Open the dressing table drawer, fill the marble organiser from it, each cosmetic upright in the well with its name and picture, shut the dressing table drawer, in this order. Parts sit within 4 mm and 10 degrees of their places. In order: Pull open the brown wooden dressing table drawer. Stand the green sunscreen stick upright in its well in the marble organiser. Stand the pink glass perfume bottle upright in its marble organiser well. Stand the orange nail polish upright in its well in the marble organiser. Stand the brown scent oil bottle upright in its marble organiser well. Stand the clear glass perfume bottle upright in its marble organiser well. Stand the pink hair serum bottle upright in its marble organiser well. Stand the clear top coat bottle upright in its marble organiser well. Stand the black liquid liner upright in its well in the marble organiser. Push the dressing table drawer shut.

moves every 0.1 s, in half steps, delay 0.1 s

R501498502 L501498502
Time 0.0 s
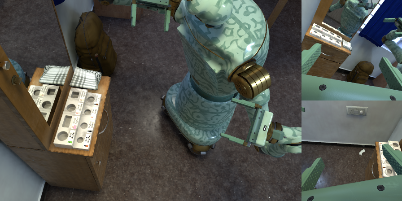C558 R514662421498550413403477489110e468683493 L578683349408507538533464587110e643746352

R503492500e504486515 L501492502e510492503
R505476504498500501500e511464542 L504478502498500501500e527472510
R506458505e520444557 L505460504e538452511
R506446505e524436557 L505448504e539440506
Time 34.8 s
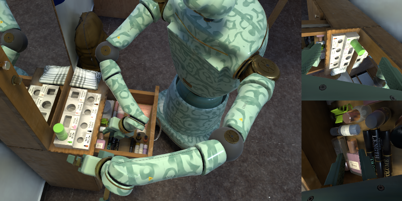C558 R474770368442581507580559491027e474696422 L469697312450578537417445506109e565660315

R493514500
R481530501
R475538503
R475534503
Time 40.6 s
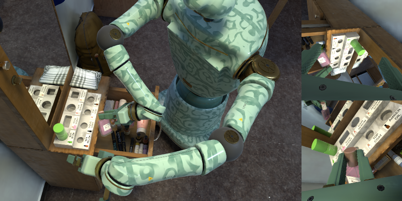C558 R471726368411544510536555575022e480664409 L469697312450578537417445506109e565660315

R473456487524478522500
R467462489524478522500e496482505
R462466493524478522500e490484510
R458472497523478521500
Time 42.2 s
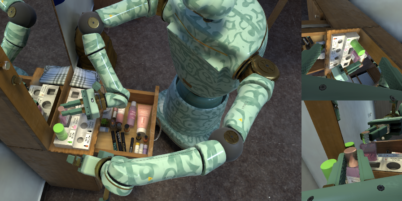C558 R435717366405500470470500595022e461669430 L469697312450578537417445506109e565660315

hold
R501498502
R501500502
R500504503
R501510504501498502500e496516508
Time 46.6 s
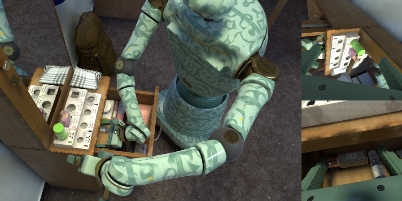C558 R461769366412546514511491599093e492720424 L469697312450578537417445506109e565660315

hold
R485508504
R469518505
R462522506
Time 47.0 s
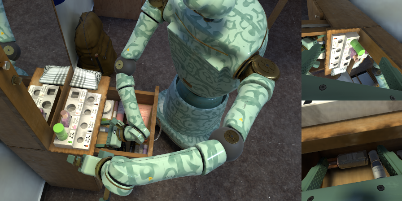C558 R459771366412546514511491599093e491719424 L469697312450578537417445506109e565660315

R466518505
R478516504
R494514502500500497500
R514508499500500490500
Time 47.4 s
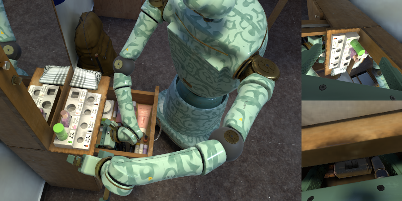C558 R453775367413546514511491599093e490718424 L469697312450578537417445506109e565660315

R529504499501500482500
R536504498502502479500
R539504499502502476500
R540506497504502475500
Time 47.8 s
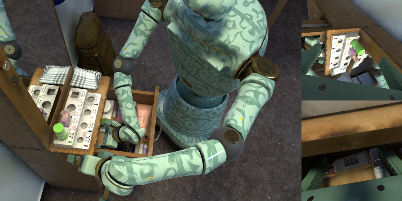C558 R458775366419556515511490599093e490718424 L469697312450578537417445506109e565660315

R539506499502502476500
R538506497502502479500e502498496
R532506499503502480500
R522506499
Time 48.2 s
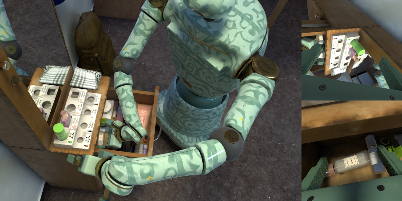C558 R465775366428567516511488599093e490719425 L469697312450578537417445506109e565660315

hold
hold
R517490502501498492500
R531474502501500484500
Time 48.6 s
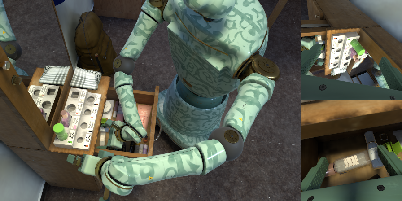C558 R467775366430569517511487599093e490718424 L469697312450578537417445506109e565660315

R550458500497500475500
R573454501493502468460
R583454501490502463460e512520513
R587458500490504463460e506510505
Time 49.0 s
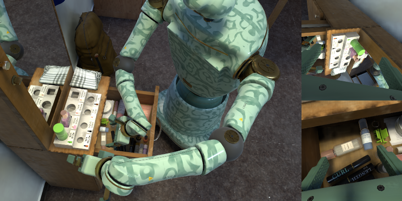C558 R479767366445582514509489599076e490721427 L469697312450578537417444506109e565660315

R587464500490504463463e490490497
R589470499490504463500e475476493
R590478501490504460500e471472494
R590486501490504460500e475478496
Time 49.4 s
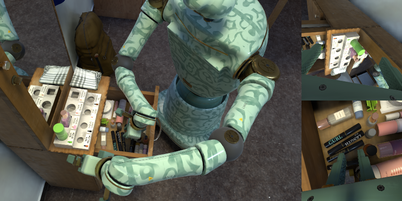C558 R497760365469595507509495599023e488720428 L469697312450578537417444506109e565660315

R590492501490502460500e488490501
R587498500490502463500
R566516501494502472500
R538532501497502482500
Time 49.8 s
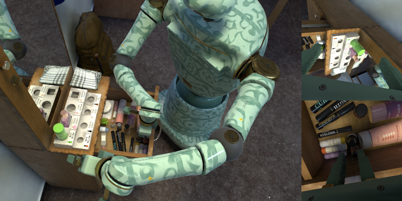C558 R515759365495600501510500600023e486718428 L469697312450578537417445506109e565660315

R516526501
hold
hold
hold
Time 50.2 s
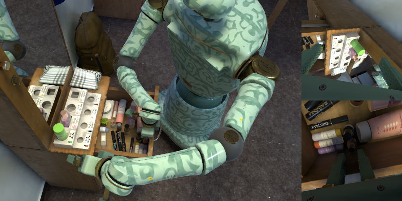C558 R518763365500600500510500599023e489723430 L469697312450578537417445506109e565660315

hold
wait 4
R500518500
R501534502
R502540503
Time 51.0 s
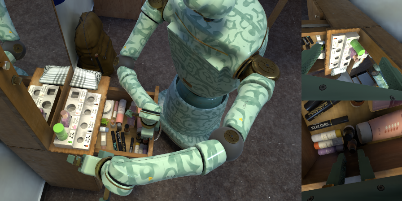C558 R518766365500600500510500599023e490723430 L469697312450578537417445506109e565660315

R501536502
R501534502
R501528502
R500516500
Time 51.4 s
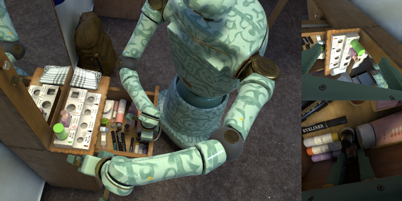C558 R518774366500600500510500599023e492726432 L469697312450578537417445506109e565660315

hold
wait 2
R501498502500500500486
hold
hold
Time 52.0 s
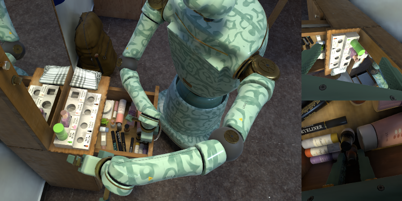C558 R518775365500600500510500599023e493727433 L469697312450578537417445506109e565660315

hold
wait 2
R500472500e498498497
R500442500
R502420499
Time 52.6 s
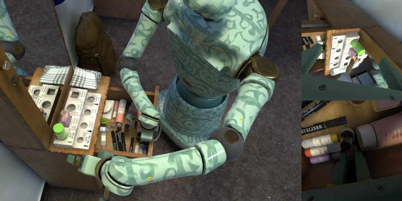C558 R518773366500600500510500599015e493727433 L469697312450578537417445506109e565660315

R500412500
R500408500500502500500
R494410499e449428471
R470422493e445424479
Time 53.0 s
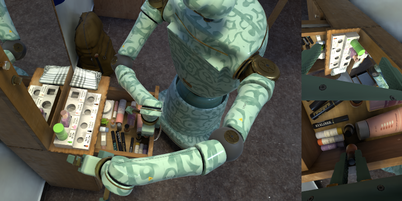C558 R518756365500600500511501599015e486719428 L469697312450578537417445506109e565660315

R439438485
R415456479
R401468477
R396474477
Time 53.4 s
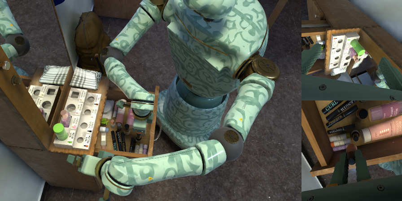C558 R507743363500600500511500599015e477706426 L469697312450578537417445506109e565660315

R395476476e487486502
R395476476e495486496
R395476476e497482490
R395476476
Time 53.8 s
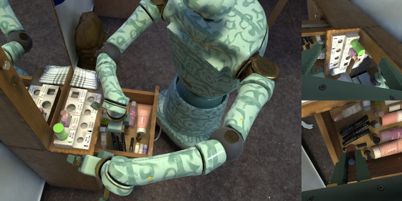C558 R485738358501600500511500599015e473702426 L469697312450578537417445506109e565660315

R397476475
R397476475
R401478477
R420494482500500503500
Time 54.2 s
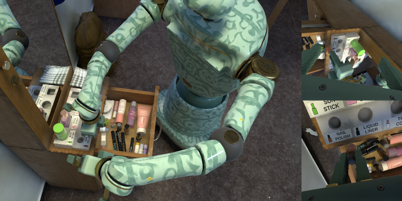C558 R463733352501600500511500599015e474696421 L469697312450578537417445506109e565660315

R446510488
R475512493
R492504499
hold
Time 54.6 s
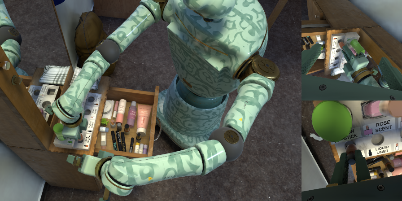C558 R451734349500600500511500599015e475689417 L469697312450578537417445506109e565660315

hold
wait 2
R502498499
hold
hold
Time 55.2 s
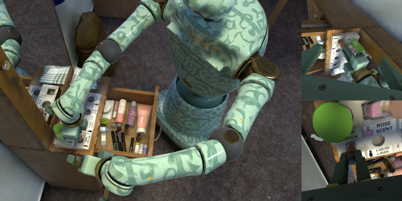C558 R451734349500600500511500599015e475689417 L469697312450578537417445506109e565660315

R503498500
hold
hold
hold
R500504500
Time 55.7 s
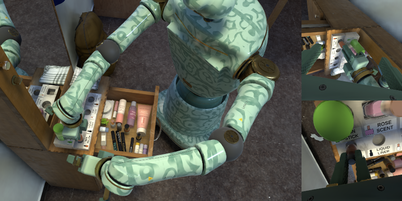C558 R451734349500600500511500599015e476689417 L469697312450578537417445506109e565660315

R499510498
R500510497
R502508499
R501510502
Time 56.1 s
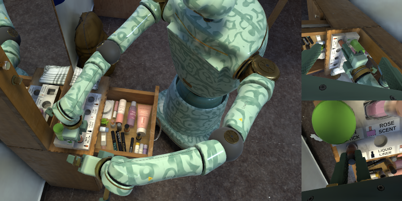C558 R451736348500600500511500599015e476689416 L469697312450578537417445506109e565660315

R501512502
R501508502
hold
hold
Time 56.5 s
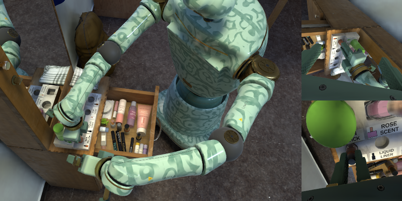C558 R451738349500600500511500599015e477690416 L469697312450578537417445506109e565660315

R501506502
R500512500
R500510500
R501502502500498500515
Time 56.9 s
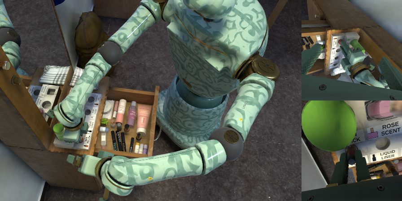C558 R451740349500600500511500599015e477691416 L469697312450578537417445506109e565660315

R501500502
hold
hold
hold
hold
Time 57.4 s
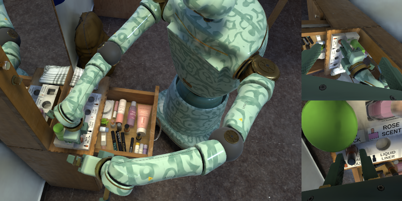C558 R451740349500600500510500599030e477691416 L469697312450578537417445506109e565660315

R504470502500498500500
R510444507498494501500
R523440518496482505500
R539456529496470508500
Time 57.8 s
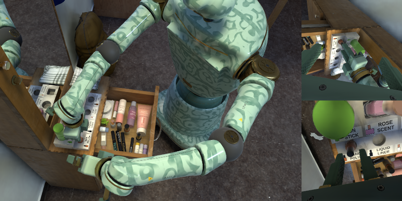C558 R452733349499600499507501600030e476690417 L469697312450578537417445506109e565660315

R546472535496462508500
R549482536496462508500e470524550
R550496537496462508500e470518550
R550510537496460508500e479524548
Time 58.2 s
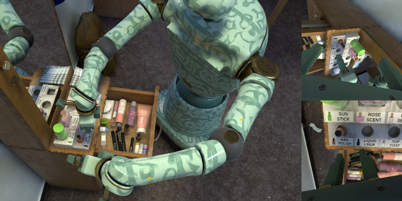C558 R461727356493600494481505598030e470697426 L469697312450578537417445506109e565660315

R549522536496460508500
R551530535496462508500
R552536534496462508500
R549538533496460508500
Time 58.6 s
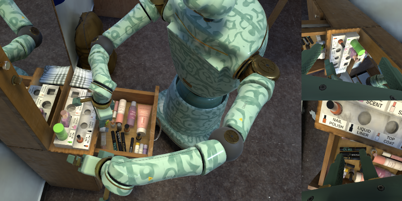C558 R471732364489599488455506589030e467703436 L469697312450578537417445506109e565660315

R549538533496460508500
R549538533494462509500e524558539
R551540532494462509500
R549538533494462509500
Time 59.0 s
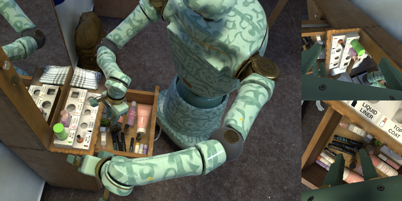C558 R482740370487597480431505572030e470714444 L469697312450578537417445506109e565660315

R549538533496462508500
R549538533496462508500
R550540530494462509500e533544545
R546544528494464509500
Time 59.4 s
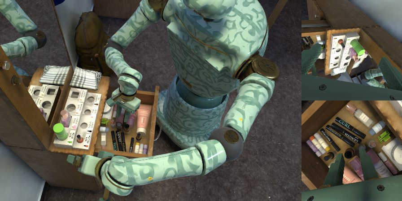C558 R492749377487595473414503551030e476724453 L469697312450578537417445506109e565660315

R532548516498474507500
R517546502498486504500
R506530498
R502510499500498500500
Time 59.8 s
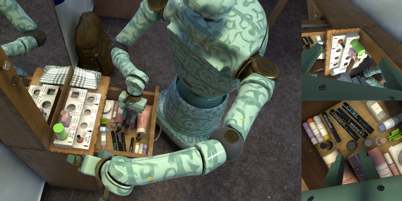C558 R497758379487594468407500536030e481731460 L469697312450578537417445506109e565660315

hold
hold
R496514495
R493528490498502501500
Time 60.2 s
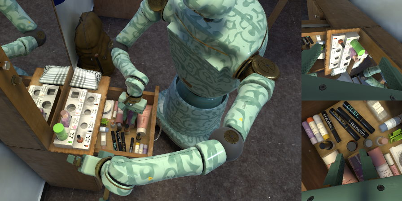C558 R497759379488594468407500536030e482731461 L469697312450578537417445506109e565660315

R494538489
R496538488e512510503
R496534488e511508502
R496526491e508506501
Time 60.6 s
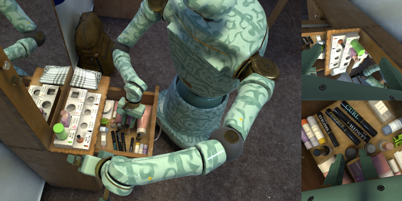C558 R496767376487594468407500536030e483732461 L469697312450578537417445506109e565660315

R499514496
R502504499499500498500
hold
hold
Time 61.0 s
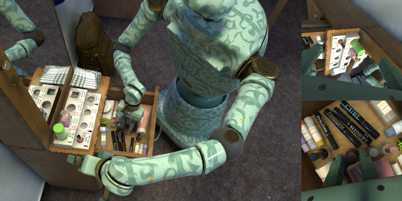C558 R496770375488594468407500536030e485733461 L469697312450578537417445506109e565660315

hold
R501500502500500500486
hold
hold
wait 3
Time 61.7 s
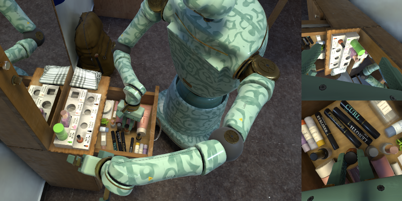C558 R496770375488594468407500536022e484733462 L469697312450578537417445506109e565660315

R500470500
R498440501
R486416505500502500500
R472408513500506500500
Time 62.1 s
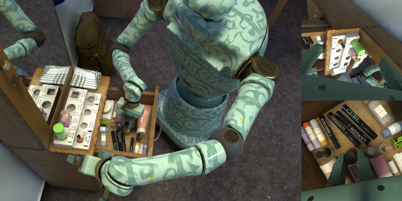C558 R495762376488594468407500536022e483732460 L469697312450578537417445506109e565660315

R457406522500508500500
R444408529500512500500
R437408532500512500500
R432410536501512502500
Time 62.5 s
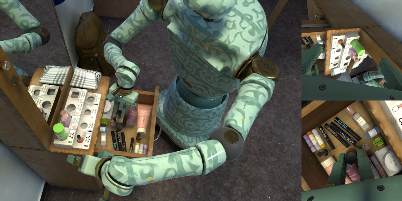C558 R486743381486594468409501542022e474725459 L469697312450578537417445506109e565660315

R425422540503514500500e446438528
R418436544500516500500e457448539
R409454548500518500500e468460554
R407470549500518500500e479474555
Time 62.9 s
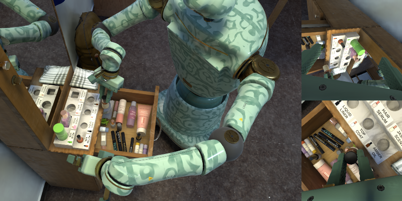C558 R470728389483594470414500551022e463712465 L469697312450578537417445506109e565660315

R427494542500516500500
R450514530501510502500
R474514515501506502500
hold
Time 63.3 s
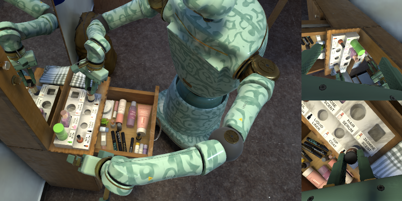C558 R456728396480594472419500559022e461710475 L469697312450578537417445506109e565660315

hold
hold
R501506502
R501512502
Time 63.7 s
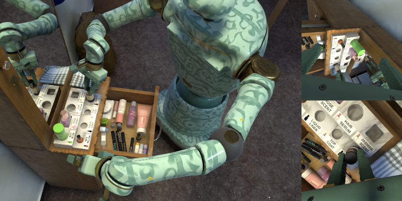C558 R456729397480594473420500559022e461710475 L469697312450578537417445506109e565660315

R500514500
R500510500
R503512500
R501512502
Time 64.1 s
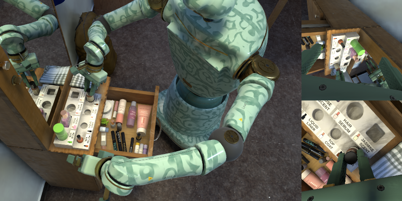C558 R455732397480594473420500559022e463712476 L469697312450578537417445506109e565660315

R501508502
hold
hold
hold
R500506500
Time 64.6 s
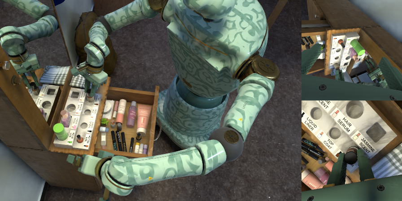C558 R456733397480594473420500559022e464714476 L469697312450578537417445506109e565660315

R500512500
R503510500
R501502502500500500515
hold
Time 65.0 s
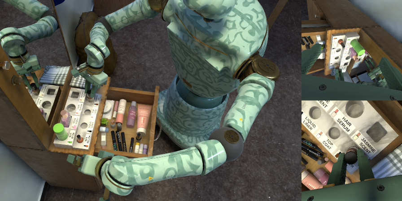C558 R456735397479594472420500560022e464715477 L469697312450578537417445506109e565660315

hold
hold
hold
hold
R507470510 L508522517497498500460e518516487
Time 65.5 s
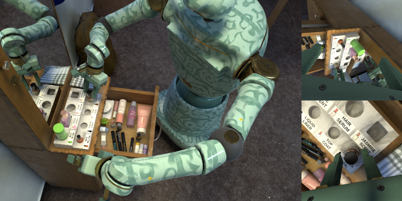C558 R455735397480594473420500559037e465715477 L469697312450578537417445506109e565660315

R516446525499500498500 L516546535496496501460e540528473
R526448558498506484500 L524564549493492500460
R531468589499510471500e493460592 L528576559491492502460
R534482609497514462500e513462618 L529582566490492500465
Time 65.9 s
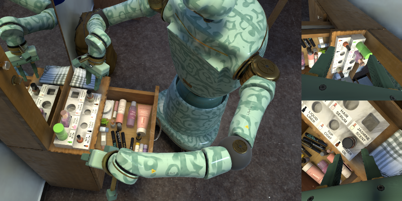C558 R459727405485595472421506561037e461709482 L472707319449580532417445505047e571664311

R537488614497514460500e525458631 L529584566492492499500
R537488614499514458500e536444635 L529584563492492499500
R533488612499514461500e547420637 L528582561491492502500
R521486596499512468500e550420615 L526570555493492500500
